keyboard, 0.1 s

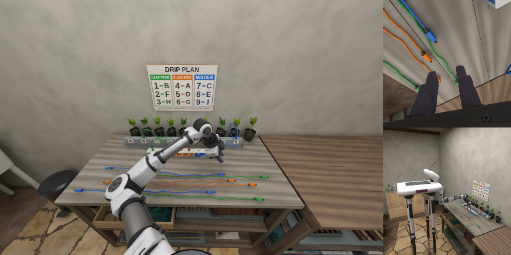R 150 495 452, 47 88 8, 20 -19 96, 27. Base. Head 0 34. Camera 1436, 0 57 82, 100 0 0

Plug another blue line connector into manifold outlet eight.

> a11 f16 s3 k3 q4 l3
